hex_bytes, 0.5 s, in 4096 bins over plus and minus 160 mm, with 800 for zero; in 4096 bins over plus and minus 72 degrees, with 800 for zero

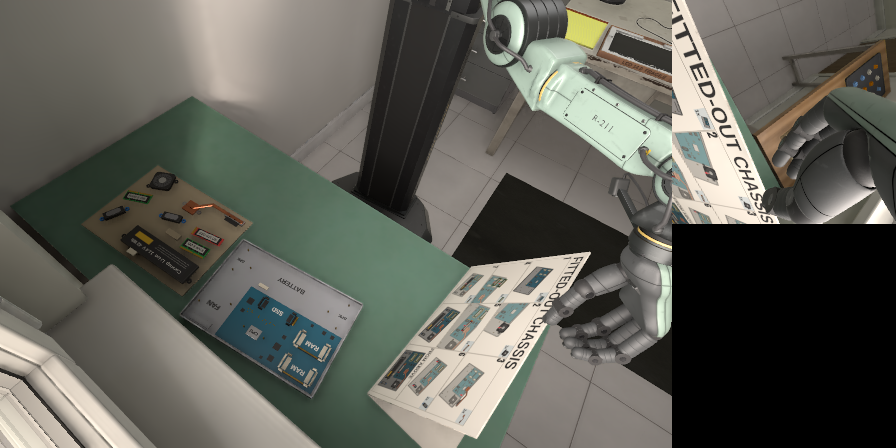R 389 539 199, -63 75 -20, 74 50 -45, 24, tips 20 35 149, 27 79 151, 5 76 149, -16 77 145. Base. Camera 836, 6 82 56, 100 -7 0

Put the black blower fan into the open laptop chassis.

8008008008008008004D37F75E37E77A3A077DA81E6FF54F8266A74F1800800800
